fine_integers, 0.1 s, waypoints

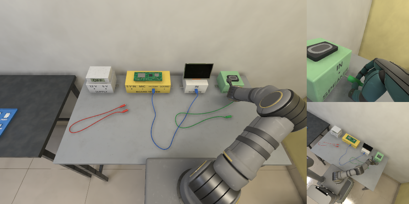R 549 -322 32, 52 2 -86, 3 -100 -1, 2, tips 15 28 90, 16 47 92, 5 38 53. Base. Head 0 54. Camera 13 158 707, 59 0 -81, 0 -100 0
54909,-32223,3190,-30147,-362,-8390,232,1535,2758,9024,1557,4713,9155,502,3786,5263,0,0,0,-3,9434

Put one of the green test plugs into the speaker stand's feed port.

55388,-32230,3129,-30149,-387,-8432,5,1618,3338,8752,1649,4202,8904,502,3788,5254,-4,10,3,-10,9364
